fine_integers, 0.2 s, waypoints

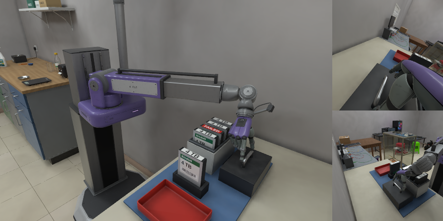R 782 209 961, 29 4 -96, 14 -99 0, 61, tips 15 -9 122, 16 102 119, 7 33 70, -8 29 65, -17 31 57. Camera 1049 -438 1431, -68 60 -42, 66 75 1
78180,20891,96140,-30816,-2121,-4625,6065,1522,-852,12201,1592,10164,11919,659,3263,7042,-763,2933,6477,-1748,3089,5664

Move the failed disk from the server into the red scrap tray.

77361,20456,99614,-30669,-3759,-4395,6279,1528,-866,12205,1585,10334,11828,659,3363,8142,-863,3033,7077,-1748,3089,6264
